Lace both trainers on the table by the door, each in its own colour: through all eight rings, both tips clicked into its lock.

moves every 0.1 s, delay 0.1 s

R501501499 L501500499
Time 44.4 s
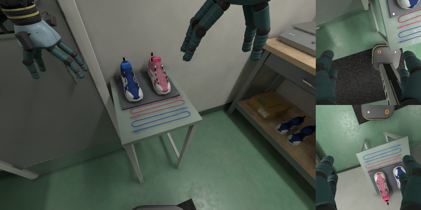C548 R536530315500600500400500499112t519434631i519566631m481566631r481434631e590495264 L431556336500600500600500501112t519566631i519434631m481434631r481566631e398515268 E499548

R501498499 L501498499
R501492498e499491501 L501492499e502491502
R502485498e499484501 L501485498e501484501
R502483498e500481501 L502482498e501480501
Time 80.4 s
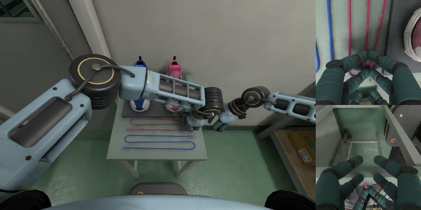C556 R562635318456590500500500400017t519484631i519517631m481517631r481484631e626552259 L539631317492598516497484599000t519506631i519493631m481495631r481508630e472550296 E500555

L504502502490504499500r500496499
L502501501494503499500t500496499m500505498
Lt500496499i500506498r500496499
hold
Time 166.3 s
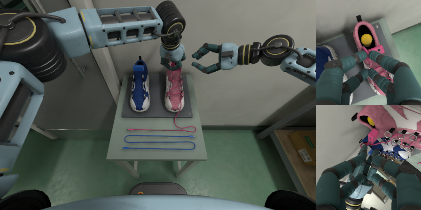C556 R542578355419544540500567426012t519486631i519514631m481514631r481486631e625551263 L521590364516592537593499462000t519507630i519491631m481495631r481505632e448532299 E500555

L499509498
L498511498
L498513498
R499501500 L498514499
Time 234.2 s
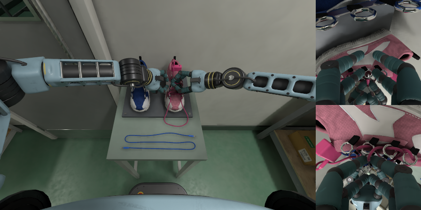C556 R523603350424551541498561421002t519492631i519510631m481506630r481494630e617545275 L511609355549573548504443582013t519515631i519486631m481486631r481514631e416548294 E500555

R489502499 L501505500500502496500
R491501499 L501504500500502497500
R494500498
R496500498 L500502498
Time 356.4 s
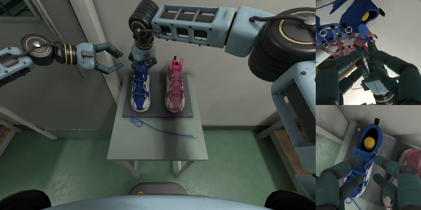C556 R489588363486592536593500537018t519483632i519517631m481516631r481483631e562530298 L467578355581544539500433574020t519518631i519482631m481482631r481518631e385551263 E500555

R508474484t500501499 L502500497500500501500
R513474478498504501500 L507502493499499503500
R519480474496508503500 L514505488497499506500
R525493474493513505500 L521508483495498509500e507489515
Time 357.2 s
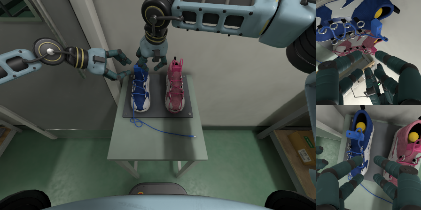C556 R501581350486595529598510515017t519484631i519517631m481517631r481483631e578525295 L477583347572559538507440580020t519518631i519482631m481482631r481518631e387545267 E500555

R529517478490519507500 L530512475492496514500
R529516478490519506500 L531512475492496513500
R529516479490519506500e523510494 L531512476492497513500e528483532
R529517479489519506500e523510493 L531512476492497514500
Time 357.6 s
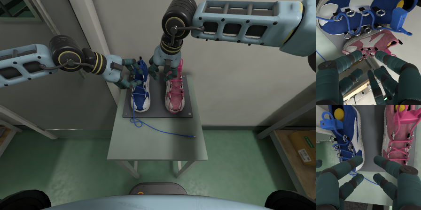C556 R511586343483596521598519491017t519484631i519517631m481517631r481483631e589527293 L487587339559573534512450586020t519518631i519482631m481482631r481518631e392539275 E500555

R529517479489519507500 L531513476492497514500
R529516479489519507500 L531512475492496514500
R529516479490519507500 L531513475492496513500
R529517479490519506500 L530513475492496513500
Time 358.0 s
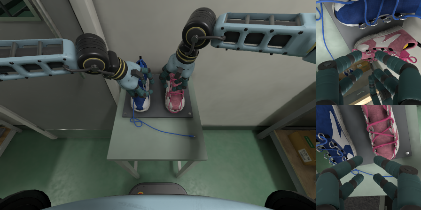C556 R520592336479597513591525466017t519484631i519517631m481517631r481483631e600530288 L497591331545585529516461591020t519518631i519482631m481482631r481518631e404532284 E500555

R528517478490519506500 L530513475493497513500
R528517478490519506500 L530513476493497513500
R528516478489519506500 L530513476492497513500
R528516479489519506500 L530513476492497513500
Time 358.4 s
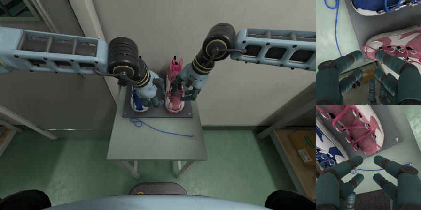C556 R530597329473596507578526443017t519484631i519517631m481517631r481483631e610534280 L507596323529593522518472594020t519518631i519482631m481482631r481518631e420528293 E500555

R528517479490519506500 L530513475492497513500
R528517479490519506500 L530513475492497513500
R528517478490519506500 L530513475492496513500
R528516478490519507500 L530513476493496513500
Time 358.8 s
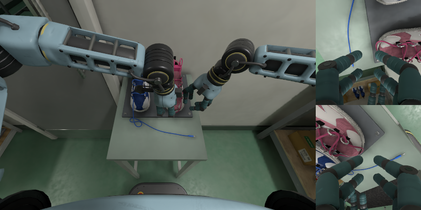C556 R540603322467594502560523423017t519484631i519517631m481517631r481483631e620539271 L517600315513598513518484597020t519518631i519482631m481482631r481518631e439527297 E500555

R528517478490519507500 L529513476493497513500
R528517479490519506500 L528516478493497512500
R527517479489519506500 L527519480494498510500
R527516479489519506500 L523523485496498507500
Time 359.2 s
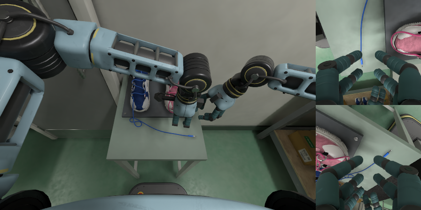C556 R549609315459591500538517409017t519484631i519517631m481517631r481483631e627545258 L527605307497600505515496599020t519518631i519482631m481482631r481518631e457531298 E500555

R527517478490519506500 L518527490497499504500
R527516478490519506500 L514529495499499502500
R526516478490518506500 L512530497
R523514481491516506500 L510527498
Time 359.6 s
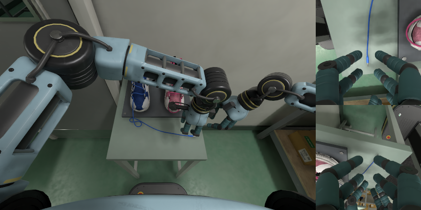C556 R559614308452587500515508401017t519484631i519517631m481517631r481483631e631549244 L534615304491600501514501599020t519518631i519482631m481482631r481518631e467537297 E500555

R519512484493513504500 L508522498
R512508490496508502500 L504513499
R505504494498504501500
hold
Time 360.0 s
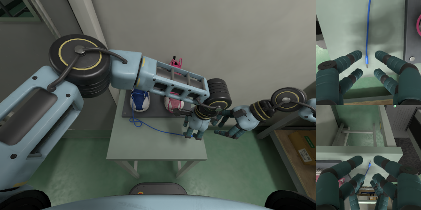C556 R565618304447585500500501400017t519484631i519517631m481517631r481483631e631550237 L537621304491600501513500599020t519518631i519482631m481482631r481518631e469541296 E500555

hold
hold
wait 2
R498500498
R497499499
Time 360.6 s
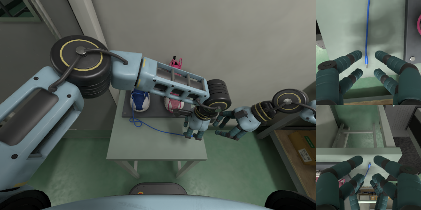C556 R565618304447585500500500400017t519484631i519517631m481517631r481483631e632551237 L537622304491600501513500599020t519518631i519482631m481482631r481518631e469541296 E500555

hold
hold
hold
R499508497500500498500 L497504497t500496500i500505500m500504500r500495500
R499516496500500496500 L496508497500499500500
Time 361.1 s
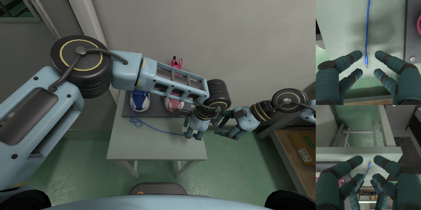C556 R565618304447585500500500400017t519484631i519517631m481517631r481483631e632550237 L537622304491600501513500599020t519518631i519482631m481482631r481518631e469541296 E500555

R498525496500500494500 L494512496500498500500t500496500i500505500m500504500
R497530495500500492500 L493514496500497500500t500496500i500505500m500504500r500495500
R496530496500500493500 L494514496500497500500t500496500i500505500m500504500r500495500
R494526496500500495500 L495514497t500496500i500505500m500504500r500495500
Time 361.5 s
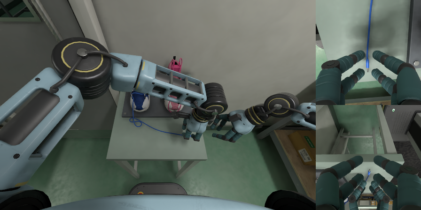C556 R564627303453588500500500400017t519484631i519517631m481517631r481483631e631551242 L535626304491600501511500599009t519513631i519488631m481487631r481512631e469542297 E500555

R494520497 L497512497t500496500i500505500m500504500r500495500
R493516497 L497509498500499500500t500496500i500505500m500504500r500495500
R494512498e496499522 L498507498t500496500i500504500m500504500r500495500
R494509498 L498505499t500496500i500503500m500504500e503503499
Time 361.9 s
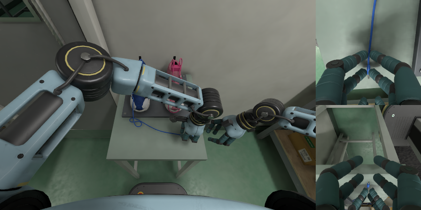C556 R562634302456590500500500400017t519484631i519517631m481517631r481483631e630551246 L534629303491600501509500600000t519508631i519493631m481491631r481507631e469544297 E500555

L499504499t500499500i500502499m500501500r500499500e501503499
R498502498 Lt500496498i500508496m500506497r500493497
L499501498t500496498i500508496m500506497r500494497
Li500507498m500506498
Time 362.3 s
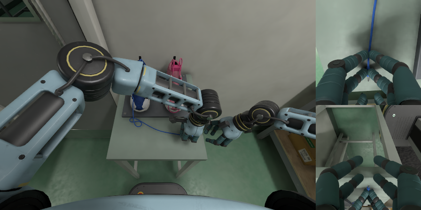C556 R561635303456590500500500400017t519484631i519517631m481517631r481483631e630551248 L535630303491600500509500600000t519507631i519494631m481492631r481505631e470544297 E500555

Li500507498m500505498
hold
hold
L498501499t500497499i500506497r500495498
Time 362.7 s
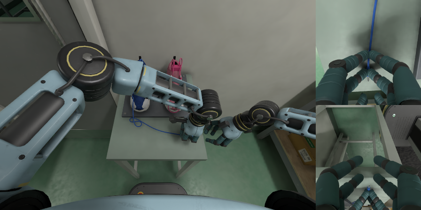C556 R561635303456590500500500400017t519484631i519517631m481517631r481483631e630551248 L535630303491600500509500600000t519507631i519495632m481492631r481505631e470544297 E500555

L497501499
Lm500504498
Li500505497
Lt500497498r500497498
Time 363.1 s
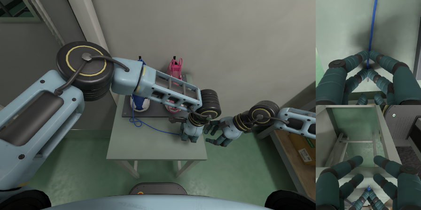C556 R561635303456590500500500400017t519484631i519517631m481517631r481483631e630551248 L534630303491600500509500600000t519507631i519495631m481493631r481504630e469543297 E500555

Lm500503498
Lm500503498r500498498
Lt500498499i500505498
Lm500502499r500498499
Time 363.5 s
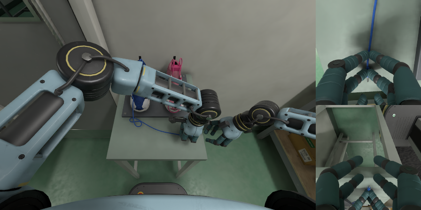C556 R561635303456590500500500400017t519484631i519517631m481517631r481483631e630551248 L534631303491600500509500600000t519507631i519495631m481493630r481505630e469543297 E500555

Lr500498499
L498502498501500499500m500502499
Li500504498m500501499r500499499
L498502498
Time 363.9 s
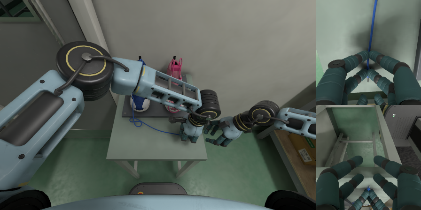C556 R561635303456590500500500400017t519484631i519517631m481517631r481483631e630551248 L534631303491600501509500600000t519508631i519495631m481493630r481504629e469543297 E500555

L500501498500499500500t500498499
L503501498500498500500
L508501498500497500500
L512501498500496500500m500500499r500501500
